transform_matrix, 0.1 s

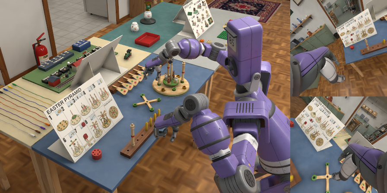R 608 -238 215, 4 0 -100, 99 16 4, 30, tips 15 16 124, 15 78 126, 7 43 74, -10 40 66. L 383 358 341, 0 0 -100, -100 -4 0, 24, tips 15 -19 124, 15 -75 126, 6 -43 74, -10 -40 66. Base. Camera 195 1227 1167, 24 -78 -58, -96 -29 0
right matrix: -0.164 0.986 0.044 0.608 0.986 0.164 0.001 -0.238 -0.006 0.044 -0.999 0.215; gripper: 0.030; thumb: 0.015 0.016 0.124; index: 0.015 0.078 0.126; middle: 0.007 0.043 0.074; ring: -0.010 0.040 0.066
left matrix: 0.038 -0.999 -0.001 0.383 -0.999 -0.038 0.002 0.358 -0.002 0.001 -1.000 0.341; gripper: 0.024; thumb: 0.015 -0.019 0.124; index: 0.015 -0.075 0.126; middle: 0.006 -0.043 0.074; ring: -0.010 -0.040 0.066
base: 0.000 0.000 0.000

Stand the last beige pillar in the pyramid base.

right matrix: -0.241 0.970 0.044 0.607 0.971 0.241 0.005 -0.171 -0.006 0.044 -0.999 0.217; thumb: 0.015 0.015 0.124
left matrix: 0.038 -0.999 0.000 0.383 -0.999 -0.038 0.001 0.359 -0.001 0.000 -1.000 0.342; index: 0.014 -0.075 0.125
